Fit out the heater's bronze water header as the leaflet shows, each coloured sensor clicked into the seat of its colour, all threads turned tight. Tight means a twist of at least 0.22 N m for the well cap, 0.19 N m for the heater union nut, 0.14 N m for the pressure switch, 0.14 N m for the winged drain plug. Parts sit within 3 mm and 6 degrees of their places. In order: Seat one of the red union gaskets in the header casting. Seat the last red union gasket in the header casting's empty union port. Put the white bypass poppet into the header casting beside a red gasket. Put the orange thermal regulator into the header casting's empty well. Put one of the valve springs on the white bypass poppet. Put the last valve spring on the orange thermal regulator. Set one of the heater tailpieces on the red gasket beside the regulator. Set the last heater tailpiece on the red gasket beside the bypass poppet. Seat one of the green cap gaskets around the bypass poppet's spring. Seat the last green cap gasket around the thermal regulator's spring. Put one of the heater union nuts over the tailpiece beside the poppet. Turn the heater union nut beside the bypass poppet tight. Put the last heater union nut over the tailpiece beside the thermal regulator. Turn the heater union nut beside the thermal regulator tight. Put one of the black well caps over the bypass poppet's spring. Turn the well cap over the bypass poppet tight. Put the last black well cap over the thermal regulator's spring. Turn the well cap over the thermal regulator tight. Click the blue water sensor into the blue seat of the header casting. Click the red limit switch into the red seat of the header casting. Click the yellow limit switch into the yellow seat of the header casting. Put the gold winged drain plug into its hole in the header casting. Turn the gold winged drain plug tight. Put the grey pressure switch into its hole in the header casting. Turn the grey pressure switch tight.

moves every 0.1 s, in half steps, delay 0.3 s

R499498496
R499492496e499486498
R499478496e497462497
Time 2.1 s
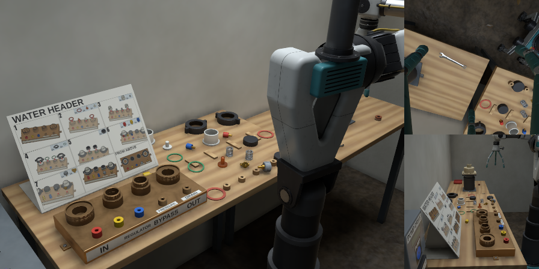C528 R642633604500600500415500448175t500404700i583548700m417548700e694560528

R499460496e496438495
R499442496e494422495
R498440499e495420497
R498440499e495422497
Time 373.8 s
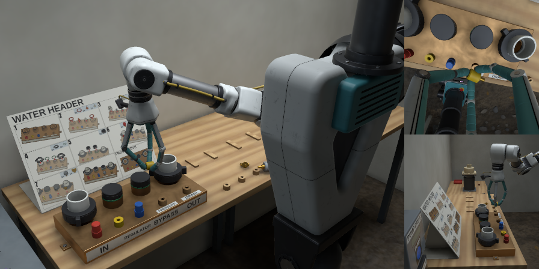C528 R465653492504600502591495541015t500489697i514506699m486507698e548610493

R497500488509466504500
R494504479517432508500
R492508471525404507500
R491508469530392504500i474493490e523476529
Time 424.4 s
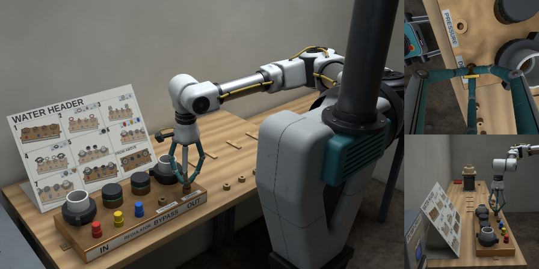C528 R491676506501600501506499600010t500486698i511503698m493505699e580590519

Rt500501499i492501498m508495497
R503496497t500500501i501500500m501500500
R503490497t500499500i501501500m499500500
R503480497t500498500i501501500m498501500
R501472498500474500500t500498500i501502500
R501470498500430500500t500498500i501502500m498501500e503474503
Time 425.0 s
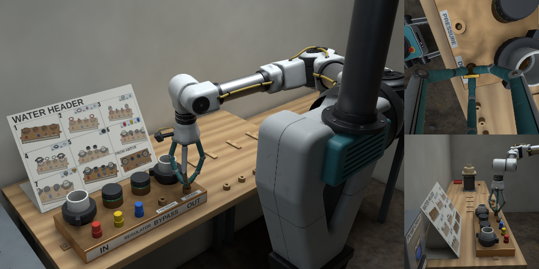C528 R491675506500600501507499600012t500485698i513503698m492505700e580590519

R499476498500390500500t500490500i507507500m489506500
R499488496500366500500t500488501i508507501m488507500
R499496496500356500500t500493501i506506501m490505500
R499500496499354498500t500500501e502490501
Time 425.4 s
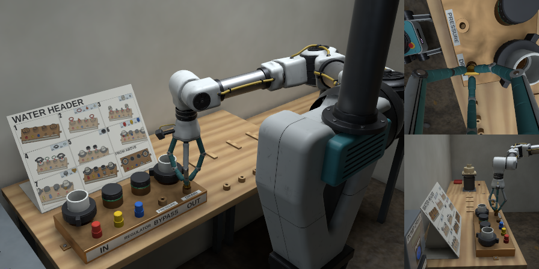C528 R491672506500600501487499599017t500482698i514505699m490507700e581587519

R499500498499352498500t500503500
R499498498499352498500e501482502
R499498496500352500500
R501498496500352500500
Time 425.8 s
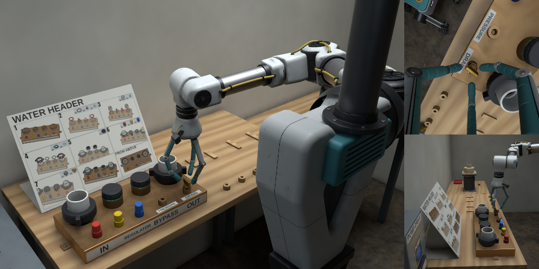C528 R491671506500600501420500560038t500474699i521512700m478513700e580585520

R501498496500352500500
R499496498499352498500e498488501
R499496498499352498500
R499498498500352500500
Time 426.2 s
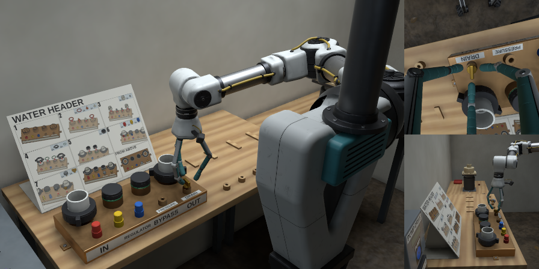C528 R491671506500600500402500482037t500475699i521512700m478513700e580583520

R499498496500352500500e498488501
R499498498500352500500
R499496498502352499500
R499498496500352500500e498486501
